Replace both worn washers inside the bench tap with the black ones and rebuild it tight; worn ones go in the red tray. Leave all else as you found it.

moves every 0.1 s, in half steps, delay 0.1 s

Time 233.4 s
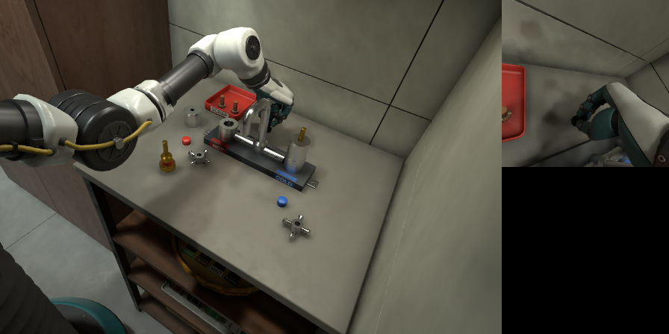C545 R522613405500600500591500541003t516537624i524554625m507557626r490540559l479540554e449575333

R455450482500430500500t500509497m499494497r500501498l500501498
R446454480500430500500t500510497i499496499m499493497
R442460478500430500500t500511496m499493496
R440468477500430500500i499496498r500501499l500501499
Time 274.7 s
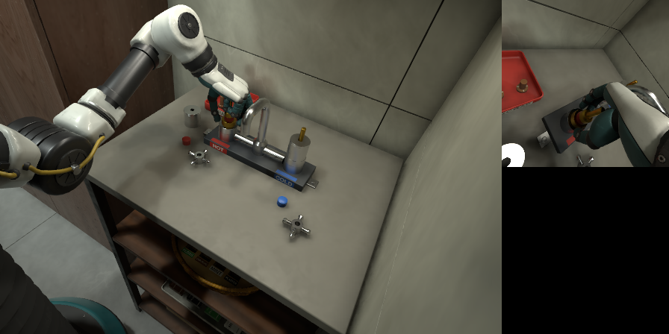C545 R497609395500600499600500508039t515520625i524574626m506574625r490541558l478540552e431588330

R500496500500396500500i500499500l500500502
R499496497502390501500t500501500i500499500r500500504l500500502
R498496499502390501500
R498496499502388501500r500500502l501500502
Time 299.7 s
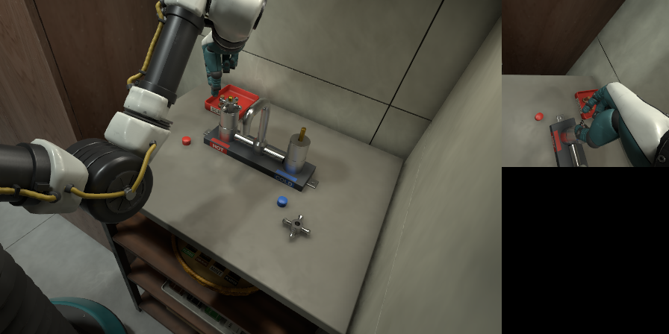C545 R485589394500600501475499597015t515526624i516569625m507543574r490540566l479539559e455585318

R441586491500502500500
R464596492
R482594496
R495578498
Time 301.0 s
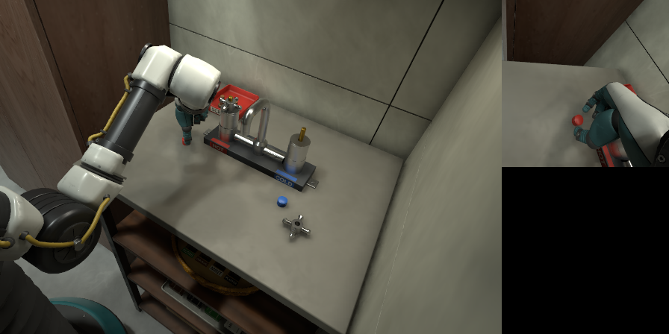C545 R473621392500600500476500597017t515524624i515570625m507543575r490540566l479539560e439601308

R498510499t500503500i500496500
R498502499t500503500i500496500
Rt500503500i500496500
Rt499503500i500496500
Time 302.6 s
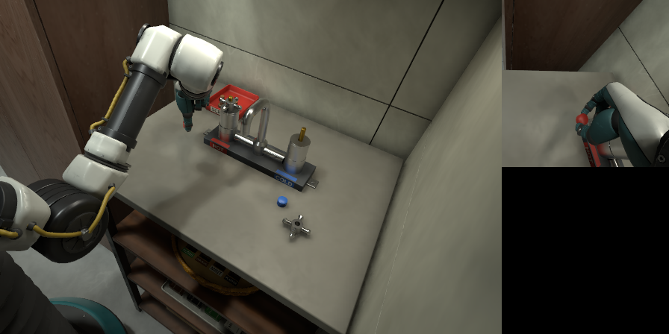C545 R474610392500600500476500597006t515531624i515561625m507544567r490540559l479540553e442597312

R541412506m500500497
R552420506m500501498r499501499l500501499
R562428508
R566444510
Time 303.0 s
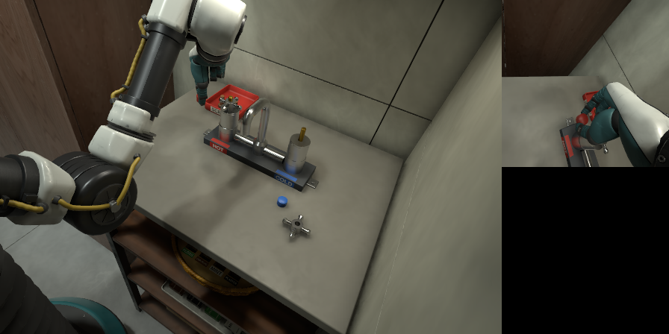C545 R483592393500600500476500597006t515531624i515561625m507544564r490541557l479541552e453588318

R559470509m500501499r500501499
R546498505
R527516503
R511520501
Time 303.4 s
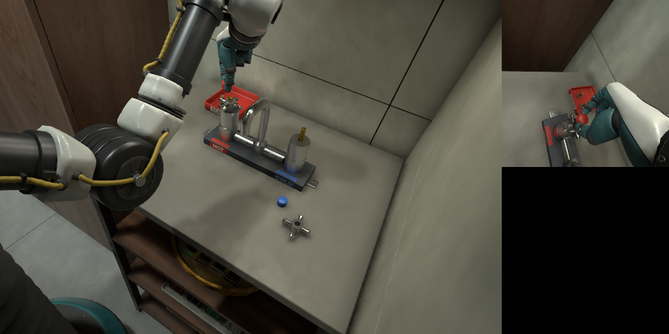C545 R496586395500600500476500597007t515531624i515561625m507545563r490542556l478541551e461578321

hold
hold
hold
hold
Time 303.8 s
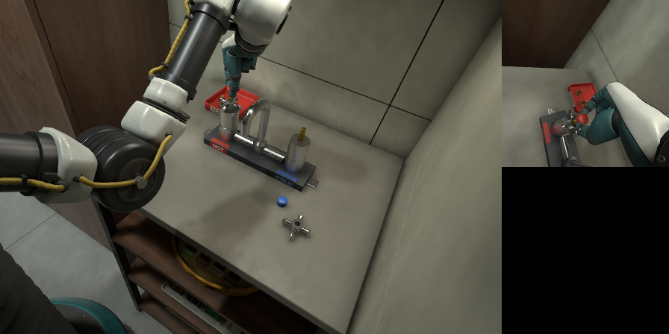C545 R498589396500600500476500597007t515531624i515561625m507545562r490543556l478541551e461579320

hold
R496502500
R496506500
R496510498
R496508498
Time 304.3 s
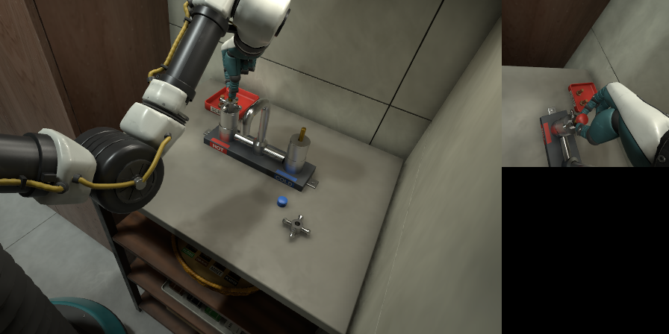C545 R497590396500600500476500597007t515531624i515561625m507545562r490543556l478541551e461579320

R496508498
R498508499
R498508499
R498504499
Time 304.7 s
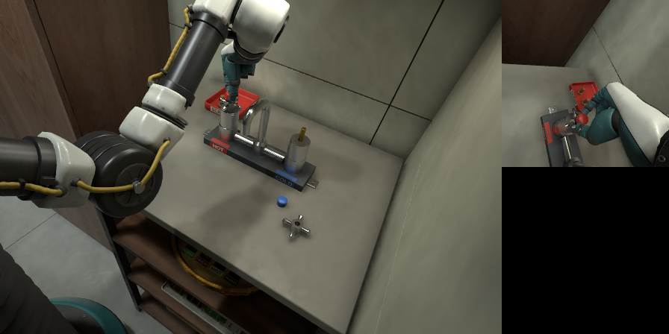C545 R497593396500600500476500597007t515531624i515561625m507545562r490543556l478541551e461580319

R496500498
hold
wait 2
R498496499500498500500t501508498i501492498
R498496499500494500500t500499500i500499500
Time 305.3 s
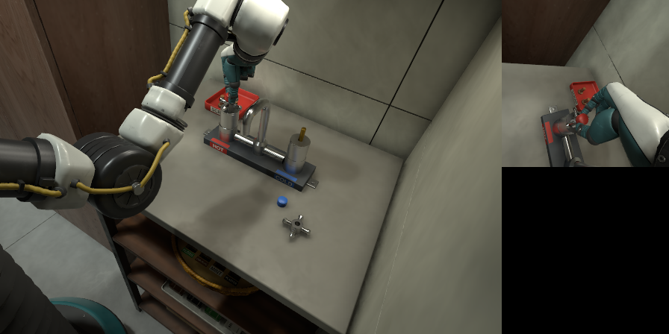C545 R497593396500600500476500597007t515531624i515561625m507545562r490543556l478541551e460581319

Rt500498500i500502500
R496498498t500496500i500504500
Rt500494500i500507500m500500502r500499502l500499501
Rt500494500i500507500m500497504r500497503l501497503
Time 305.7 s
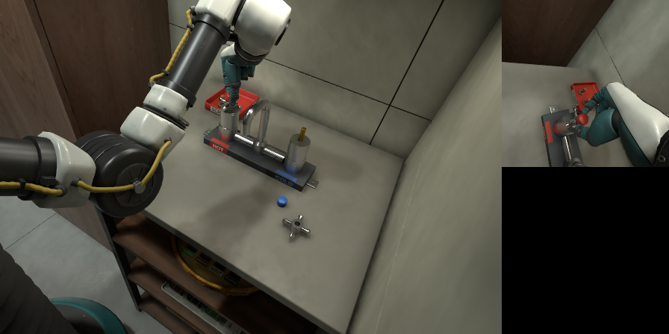C545 R497593396500600500473500596012t515528624i515565625m507545563r490542556l478541551e461580319

Rt500496500i500504500m500498507r500498506l501498505
R497490501m499498508r500499504
R497472501m499500506r500500503l500500502
R496460505m500501504r500500502l500501503
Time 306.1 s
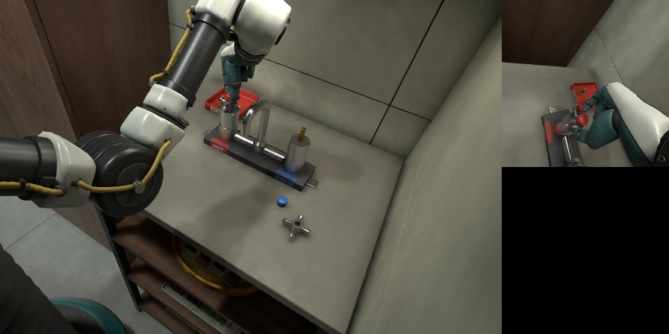C545 R497593396500600500473500596018t515523624i515570625m506543571r490540562l479539556e461580319

R494464519m500501502r500500502
R490480531m500501502r500500502
R490500526r500500502l500500501
R493512516r500500502
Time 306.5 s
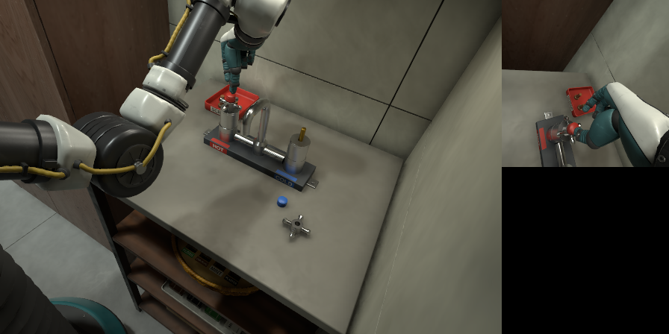C545 R496587400500600500473500596019t515523624i515570625m506544574r490540564l478540558e460576324

R498516505l500499501
R497514501
R496518498
R498524499t499501500
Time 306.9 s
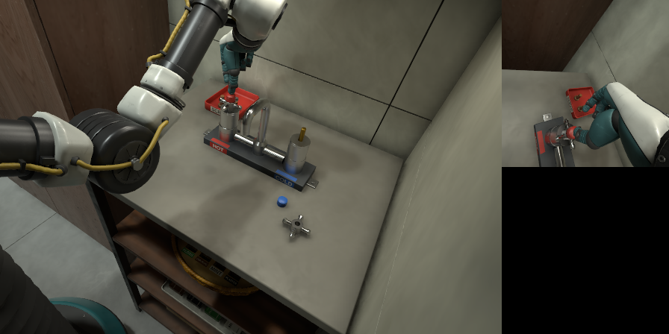C545 R496590401500600500473500596019t516523624i515570625m506544574r490540566l478539559e459576325

R498528499l501500500
R498534499
hold
Rt499500501
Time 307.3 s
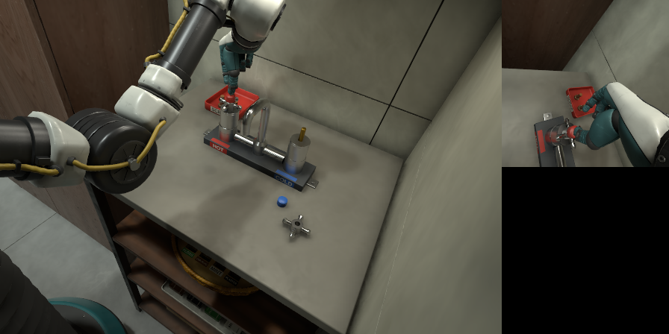C545 R496590401501600500473500596018t516524623i515570625m506544574r490540566l479539559e459576325

hold
Rt498500502
Rt498498502i500501500
R497516501
R497494501t498497501
R502464495
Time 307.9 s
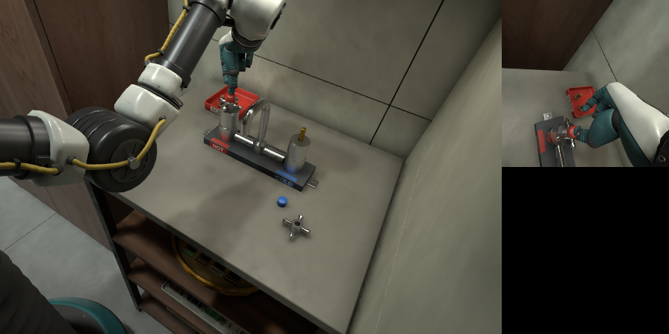C545 R496590401501600499473501596018t515524625i515571625m506544574r490540566l479539559e459575326

R509432480t499497500
R520420456t500499499
R531430433t501500499
R542450418500502500500
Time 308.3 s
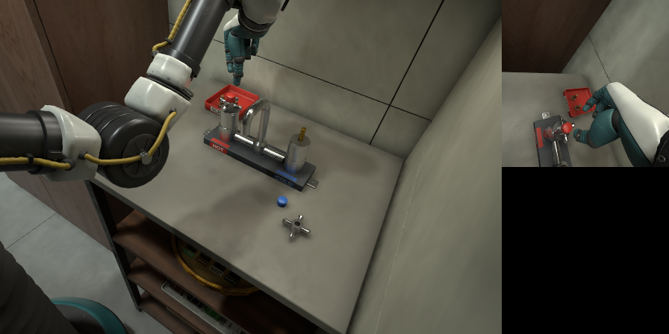C545 R499580398500600500473500596022t514521625i515571625m506544574r490540566l479539559e463572324

R547466411t501501500
R550480410
R549492408
R549504408
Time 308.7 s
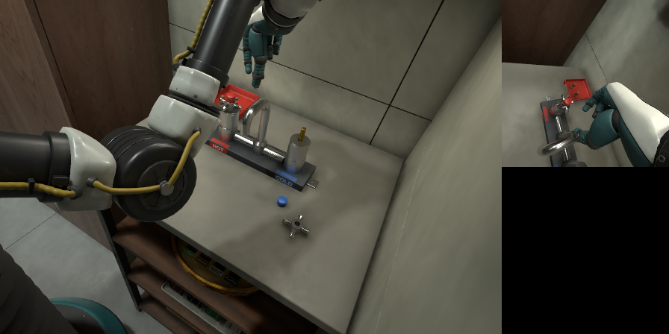C545 R509573380500600500474500597021t515522624i515571625m506544574r490540566l479539559e475571310

R549514408
R547522411
R546530413500502500500
R544540417
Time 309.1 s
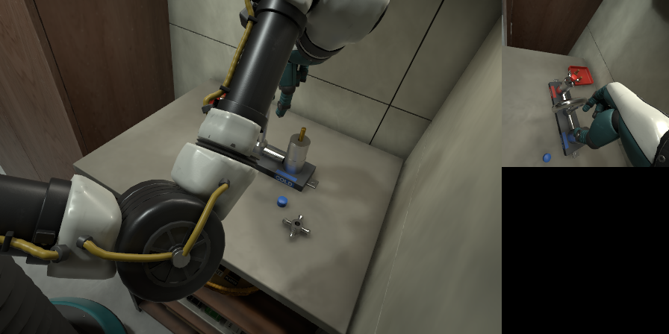C545 R519576361500600500474500597021t515522624i515571625m506544574r490540566l479539559e485568286

R543550421
R538558427
R536566431
R532574440
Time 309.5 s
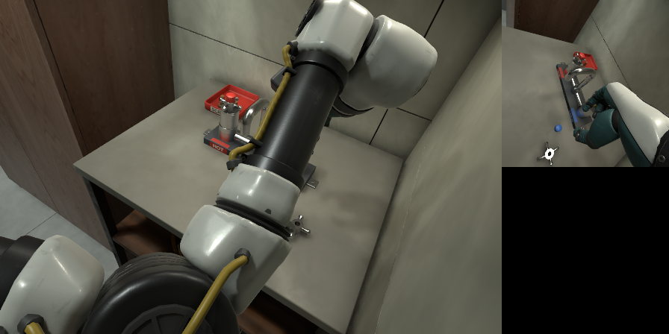C545 R528586345500600500475500597021t515522624i515571625m506544574r490540566l479539559e488561264

R528584449500502500500
R518590466
R509594480
R499582493
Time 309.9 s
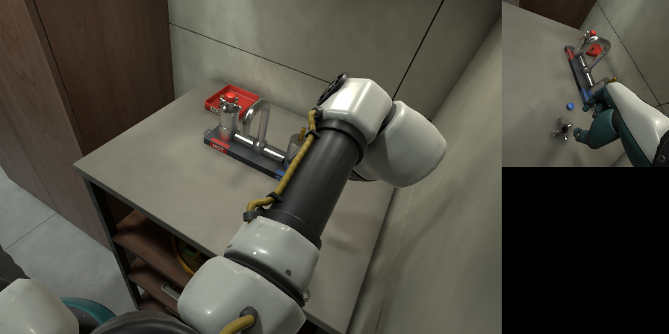C545 R535603334500600500476500597021t515522624i515571625m506544574r490540566l479539559e487559255

R496562498
R496534500
hold
hold
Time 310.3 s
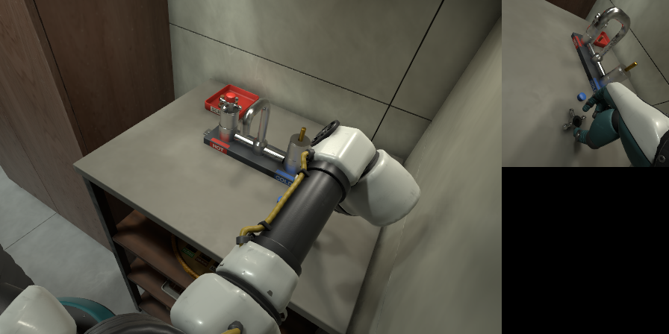C545 R535617334500600500476500597021t515522624i515571625m506544574r490540566l479539559e484567257

R498496499
R498496499
hold
R496500498500496500500
R496508498500490500500
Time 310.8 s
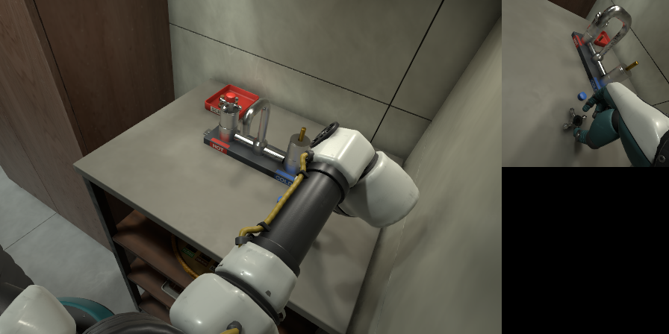C545 R535618334500600500476500597021t515522624i515571625m506544574r490540566l479539559e484567258

R496514498501488498500
R496518498501490498500t500505500i500496500
R496520498500494500500
R496518498t500505500i500496500
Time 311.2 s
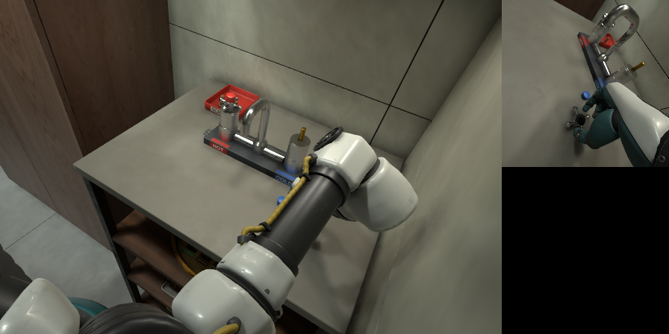C545 R535621333501600500469500595019t515523624i516571625m506544574r490540566l479539559e484569260

R498508499t500505500i500495500
Rt500504500
Rt500504500i500495500
Rt500502500i499500500
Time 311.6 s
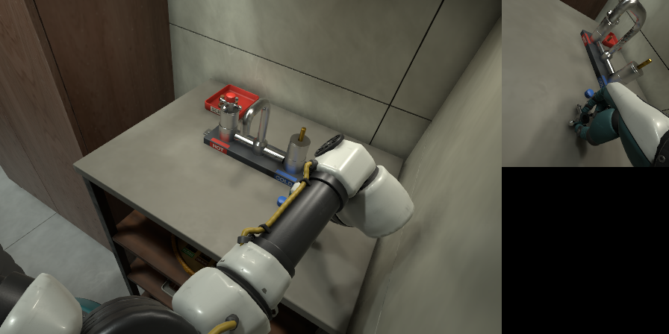C545 R535624333500600500468500595010t515530625i516565626m506544574r490540566l479539559e483571262

Rt500505498i500494498m500500499
Rt501511496i502488496m500500497r500500498l500500498
Rt501517494i503483494r500500497
Rm500500497r500500497l501500497
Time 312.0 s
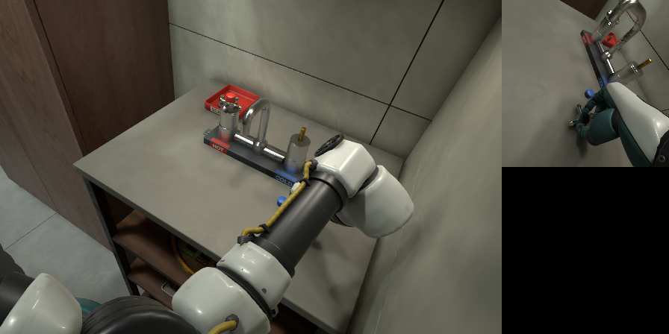C545 R535624333500600500468500595008t515531624i516563625m506544572r490540565l479539558e483571262

Rm500500497r500500497
R496480500m500500497r500500497l501501497
R497456503m500500497r500500497
R498430514501502498500
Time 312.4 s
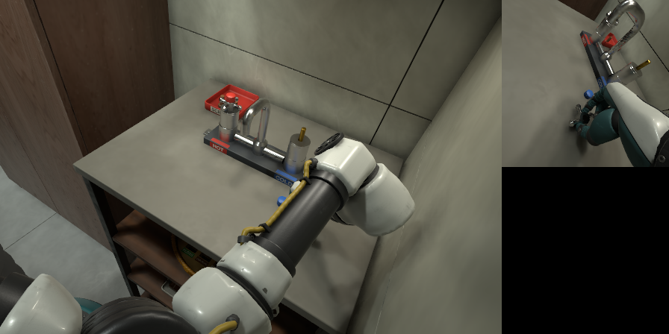C545 R535622333500600500468500595007t515531624i516563625m506544569r490540561l479540555e483570261

R498412528m500500497r500501497l500500498
R499406546500504500500
R500410557t502515495m500500497l500500498
R499418570500504500500
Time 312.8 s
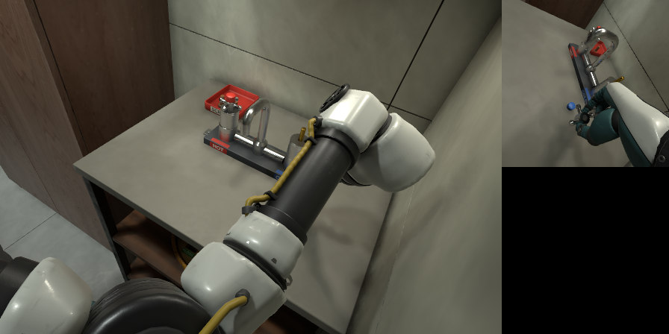C545 R535605340500600500470500595007t515531624i516563625m507544566r491541558l479540553e486566264

R499424574m500501498r499501499l500501499
R499432579500504500500
R499436583
R500452586500504500500m500500499r500501499l500501499
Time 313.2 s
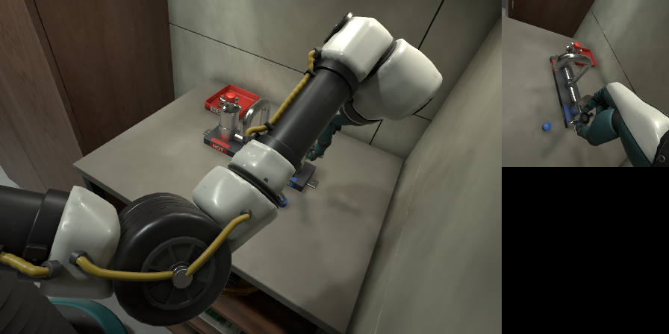C545 R536591356500600501472499596008t515531624i516563625m507545563r490541557l479541552e485567284

R499466583500504500500
R498488563499504497500
R498508539499504497500
R498514514
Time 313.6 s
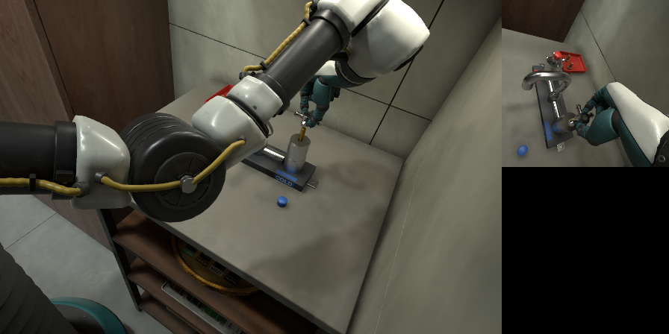C545 R536586371500600500475500597008t515531624i516563625m507545563r490542556l478542551e482561306

hold
R496498498
hold
hold
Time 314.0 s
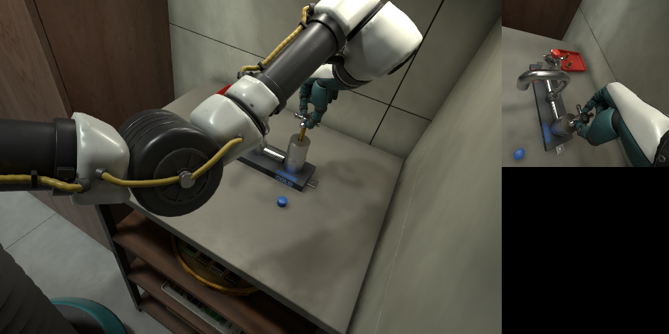C545 R536588372500600500476500597008t515531624i516563625m507545563r490542556l478542551e481561308

R496496498
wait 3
R495496498
R495498498
R495504496
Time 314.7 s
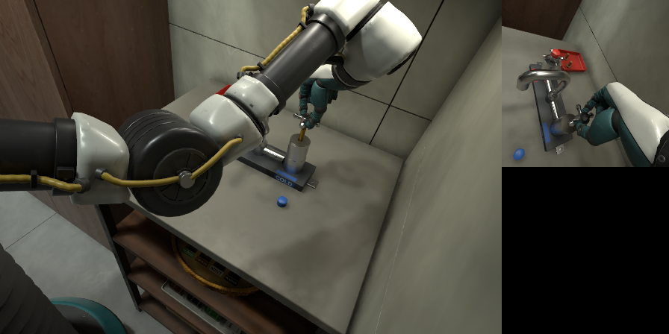C545 R536588372500600500476500597008t515531624i516563625m507545563r490542556l478542551e481561308

R495506496
R496506498
R496506500
R496508500
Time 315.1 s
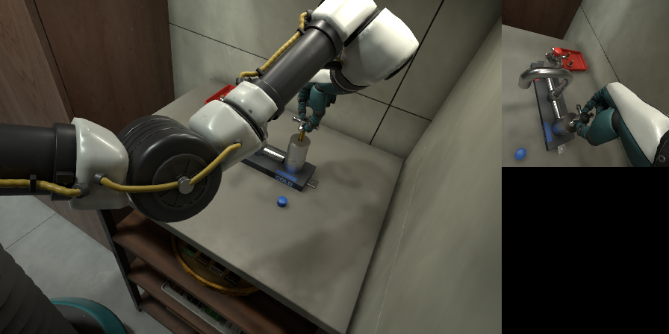C545 R536590372500600500476500597008t515531624i516563625m507545563r490542556l478542551e481562307

R496508498
R496508498
R495508498
R495508498
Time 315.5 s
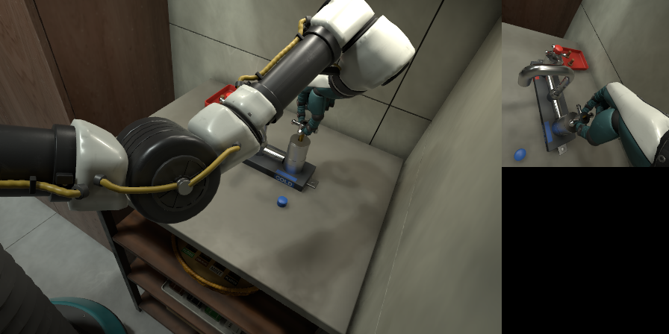C545 R536592372500600500476500597008t515532624i516563625m507545563r490542556l478542551e481563307

R496508498
R496508498
R496508498t503515496r500501500
R496508498
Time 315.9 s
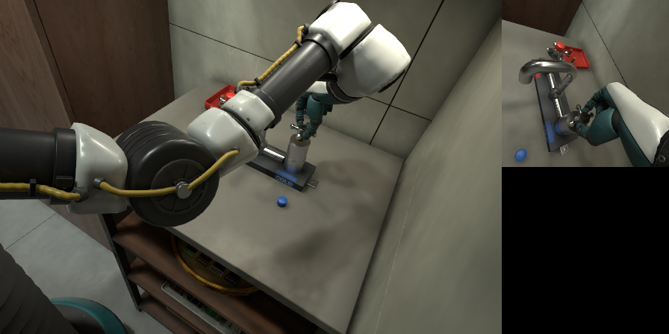C545 R536595372500600500476500597008t515532624i516563625m507545563r490542556l478542551e480564306

R496508498
R497506497
R497504497
hold
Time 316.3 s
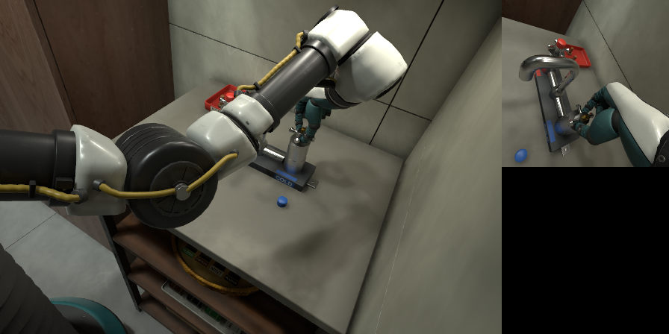C545 R536598372500600500476500597008t516531624i516563625m507545563r490543556l478542551e480565306

hold
R495496498500498500500t502514496i502486496
R495496498500494500500t501506498i501494498
Rt500499500i500501500
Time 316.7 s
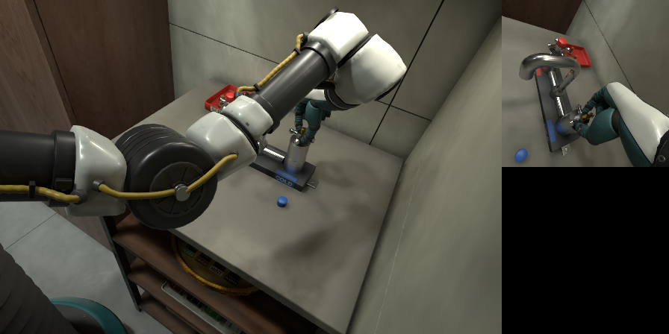C545 R536598372500600500475500597008t516532624i516563625m507545563r490543556l478542551e480565306

Rt500497500i500502500
Rt500495500i500504500
Rt500491500i500507500m500499504r500498502l500499501
Rt500493500m500498507r500499504l501498505
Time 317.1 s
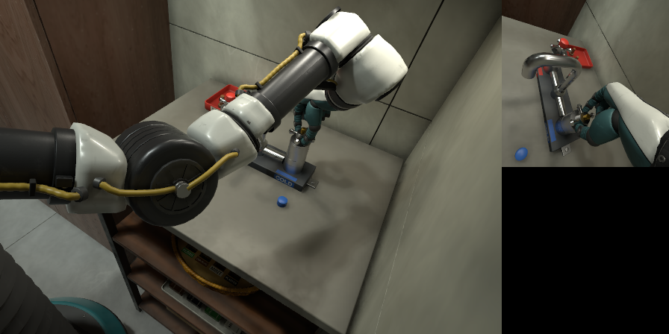C545 R536598372500600500473500596012t515529624i515567625m507545563r490543556l478542551e480564307

Ri500503500m500498508r500497505l500499504
R498478499m500500506r500499506l500499503
R498454499t500501500i500499500m500501505r500499506l500499505
R496432494t500506500i500496500l501499504
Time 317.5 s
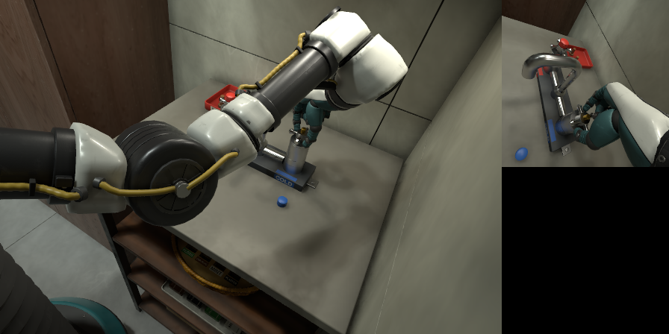C545 R536597372500600500473500596020t515522624i515572625m507543571r490540562l478540555e480564307

R491426485t500501500i499500500l501500503
R485448465502502501500t500508499i500492499
R479480440t500498500i500501500
R477522421500502500500i500501500
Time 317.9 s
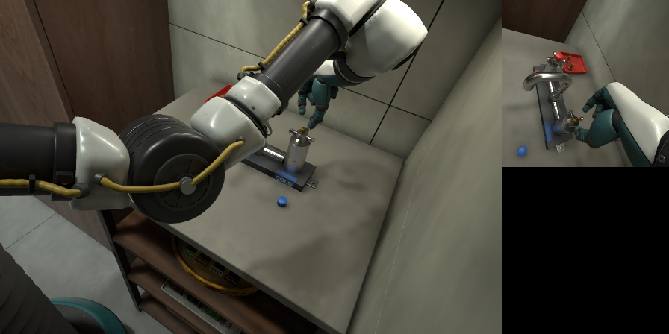C545 R535585369500600501473500596016t515526624i515569625m507544574r490540566l479539559e482562304

R474550418500502500500
R475574429499502502500
R477586444
R483596464
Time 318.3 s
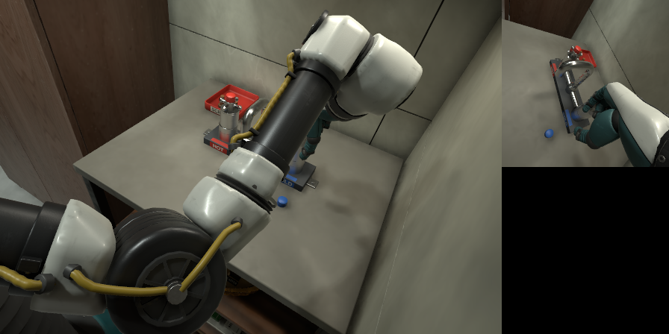C545 R531594354501600500475500597018t515524624i515570625m507544574r490540566l479539559e485570279

R491600481500502500500
R496588494
R497566497
R498534499
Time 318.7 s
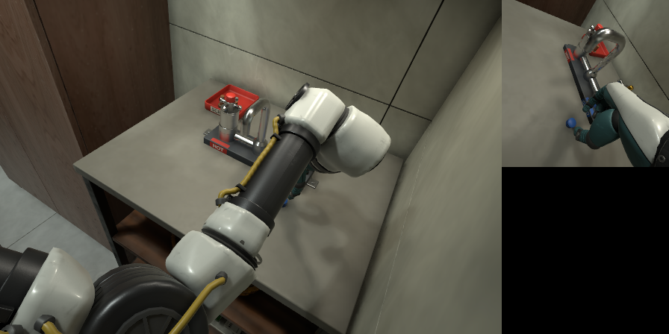C545 R529614349500600500476500597018t515524624i515570625m507544574r490540566l479539559e481575270

R498512499
hold
hold
hold
hold
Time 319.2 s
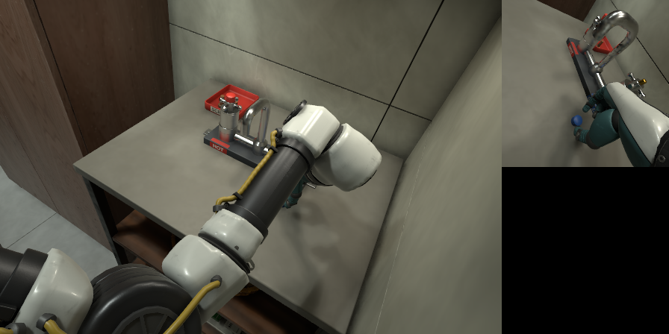C545 R529619349500600500476500597018t515524624i515570625m507544574r490540566l479539559e480577271

hold
R497494501
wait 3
R496510498
R496520498t500504500i500496500
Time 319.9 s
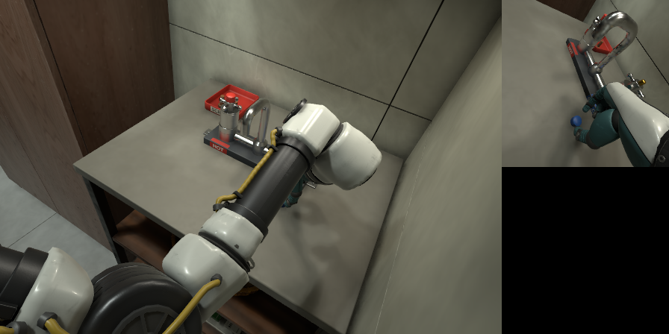C545 R529619349500600500476500597018t515524624i515570625m507544574r490540566l479539559e480577271

R497526501
R497520501i500496500
R497512501t500503500i500496500
Rt500503500i500496500
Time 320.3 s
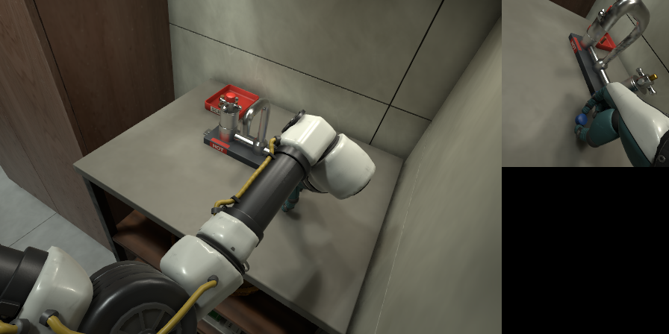C545 R529624349500600500476500597013t515527624i515566625m507544574r490540566l479539559e479579273

Ri500496500
Rt499503500i500496500
Rt499503500i500495500
Rt500503499i500496499
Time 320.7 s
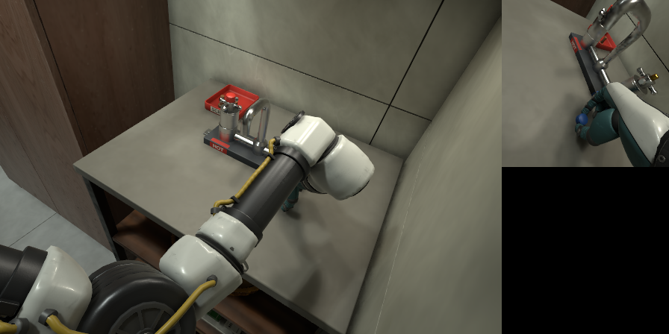C545 R529624349500600500476500597009t515530624i515563626m507544574r490540566l479539559e479579273

Rt502509498i502490497m500500497r500501498l500500498
Rt502515495i503485494r500500497
Rt502516495i503485494m500500497r500500497l501500497
R496484498t501517495i502485495m500500497r500500497
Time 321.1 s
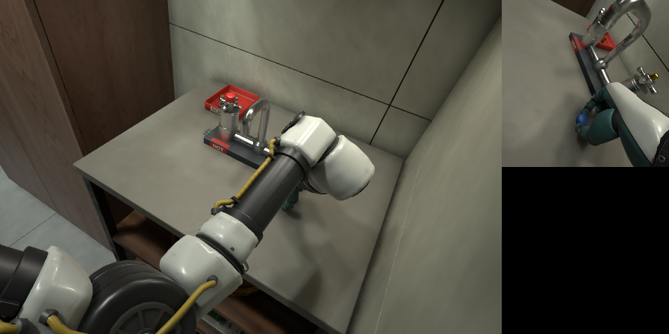C545 R529625349500600500476500597007t515531624i516561625m507544572r490540564l479539557e479579273

R496458498m500500497r500500497l501501498
R498428504t502516495m500500497r500500497l500500498
R500404509m500500497r500500497l500500498
R501392516
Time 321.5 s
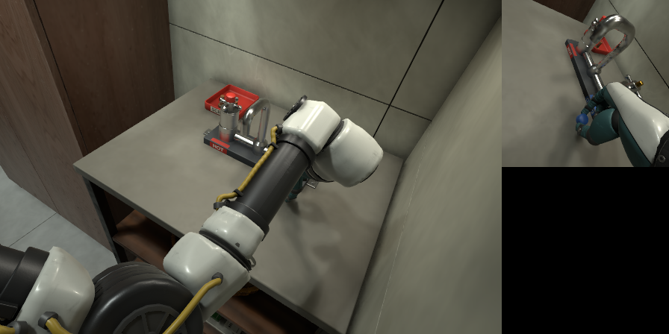C545 R529615350500600500476500597006t515532624i515562625m507544568r490540560l479540555e480577272

R504388526i503484494m500500497r500501497l500501498
R509394537
R514400550m500500497l500501498
R517422563i502484495m500501498r499501499
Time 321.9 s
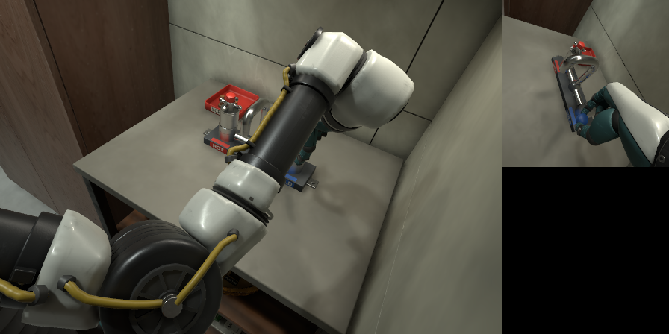C545 R531594356500600500476500597006t516532624i516561625m507544565r491541557l479541552e484570279

R520454573
R517488569
R511512553r500501499l500501499
R506518531
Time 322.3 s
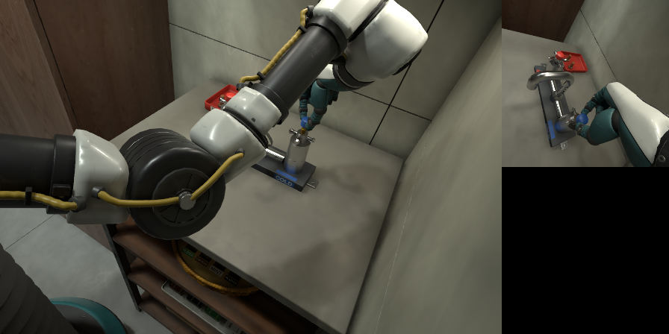C545 R535587370499600500476500597007t516532624i515561625m507545563r490542557l479541551e483563302

R501510512
hold
hold
R496498498
